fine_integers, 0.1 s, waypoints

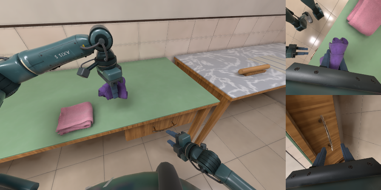R 431 -67 732, 64 57 -51, -47 -24 -85, 47. L 436 197 984, 0 -1 -100, 64 76 -1, 19. Base. Camera 113 15 1273, 75 14 -65, 18 -98 0
43125,-6704,73210,-18930,9969,-4207,4686,43571,19726,98416,-10783,-29499,93,1929,0,0,0

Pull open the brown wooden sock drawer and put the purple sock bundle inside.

44430,-6057,72810,-19062,10039,-4211,4086,43563,19764,98379,-10690,-29505,144,1071,3,19,2
